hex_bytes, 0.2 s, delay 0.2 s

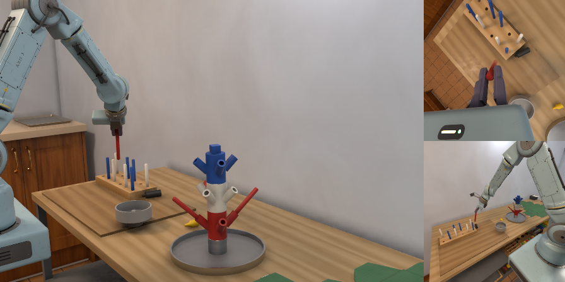R -322 260 1503, -8 80 59, 99 3 9, 10. Base. Camera 521, 0 20 98, 100 3 0

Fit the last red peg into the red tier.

6058CB65281D891831FEC800800800
